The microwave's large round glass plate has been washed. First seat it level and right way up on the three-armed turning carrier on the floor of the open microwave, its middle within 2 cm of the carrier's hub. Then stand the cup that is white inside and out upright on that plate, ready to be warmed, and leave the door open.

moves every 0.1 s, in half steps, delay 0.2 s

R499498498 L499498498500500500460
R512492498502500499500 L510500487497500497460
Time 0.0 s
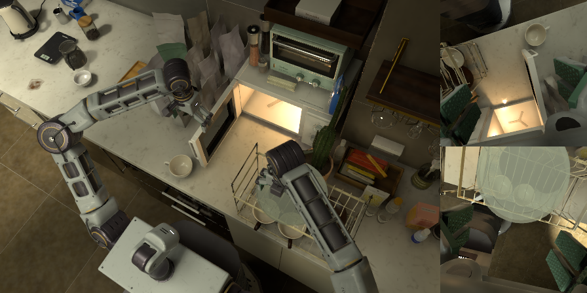C561 R516755346499600500585500448112e553726257 L448752415500600500414500552112e353718388

R535484495506500498500 L530502471494498490460
R557476493509498496500 L551504454490498485460
R576470492511498496500e512522476 L567506442486498480460e520500507
R588466489511498496500e512522476 L575508434482496477460e520500507
R591464490513498495500e513524478 L577508433482496475460e521504511
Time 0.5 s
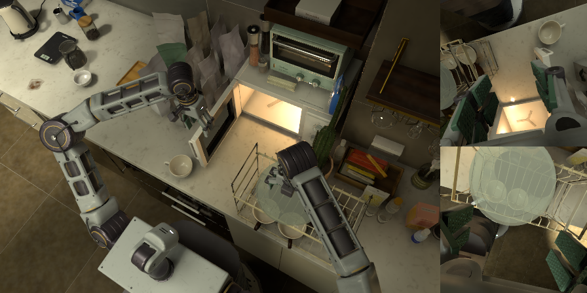C561 R528751346501600506586502449112e556730252 L459754407511599492414513550049e356718389

R590464493513498495500e512522480 L576506432481496473470e522506513
R590464493512498493500e509518484 L576504430479496474500e522508513
R589462491514498492500e508516486 L573500429475494475500e523508515
R589462491514498492500e507514491 L568496426473492476500e523508515
R590464493513498495500e507512495 L563488426472492477500e521510515
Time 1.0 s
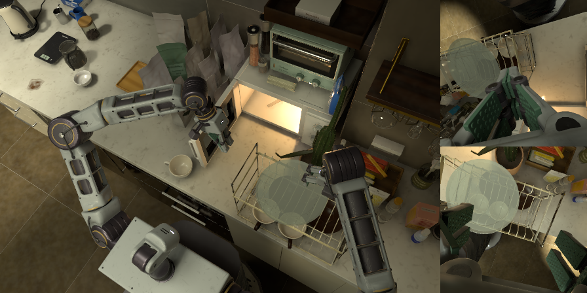C561 R554741344505598518587505451112e559736246 L480756388533591475418540541000e362719391

R588464494513498495500e504508499 L557484426470492479500e519512516
R583464493512498493500 L552482428469492480500e518512514
R575466494512498493500 L550480429469490482500
R559474496510500494500 L547480432470490484500
R542480497507500495500 L542480436472492483500
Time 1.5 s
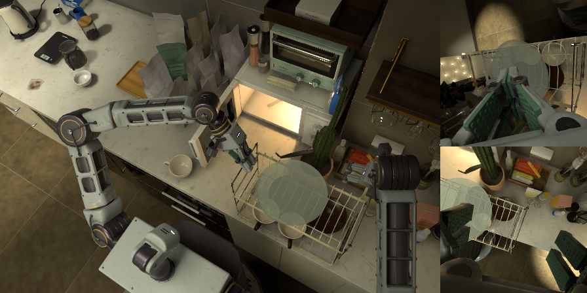C561 R578732342508595530589507454112e560739245 L497752368550575456425563520000e367721394

R521486498 L532484451477494485500e517510511
R504492500 L522486463483496489500
R496494500 L511490479489496494500
hold
R496496500502500499500
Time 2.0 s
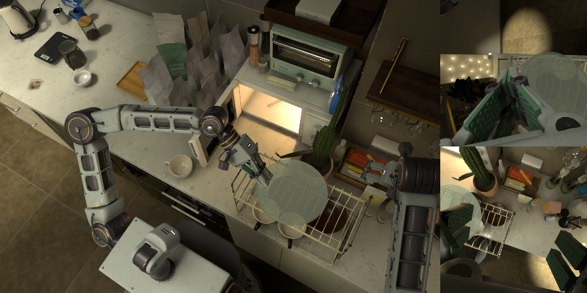C561 R584730342509594533589507454112e560739246 L506749356560560447431572504000e371722396

hold
hold
hold
R495496498
R493494498 L493496498
R493492498
